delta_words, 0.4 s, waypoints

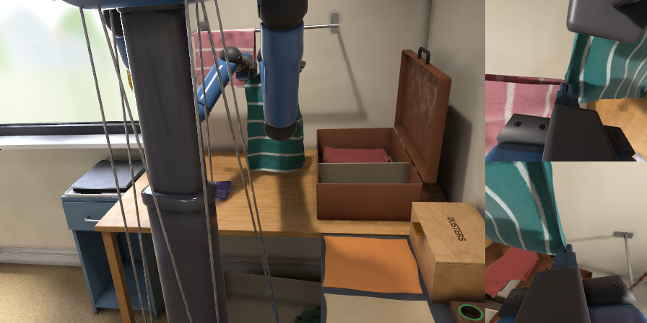R 160 312 1623, 40 43 81, 7 -90 44, 3. L 17 312 1647, 33 43 84, -7 90 -44, 2. Base. Camera 1516, -3 38 92, 100 8 0

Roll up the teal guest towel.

R left 6 down 28 near 17 tipnear 5 tipleft 1 open 2 L left 6 down 28 near 18 tipnear 5 tipleft 1 open 2 B500500500
